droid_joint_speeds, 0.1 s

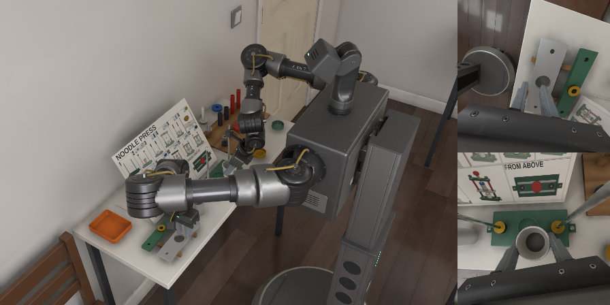R joints 94 -2 -124 120 -68 -39 19, 452 -44 76, 47 9 -88, 21 -98 1, 56. L joints 96 45 -123 121 -63 -10 75, 417 311 71, 0 0 -100, 100 4 0, 24. Torso joints 744. Base. Camera -260 1092 1322, 40 -64 -66, -85 -53 -1

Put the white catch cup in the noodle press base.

[-0.05, 0.03, 0.05, -0.35, 0.17, 0.12, -0.40, 0.60, 0.00, 0.01, 0.00, 0.00, 0.00, 0.00, -0.01, 0.78, 0.000, 0.000, 0.000, 0.00]
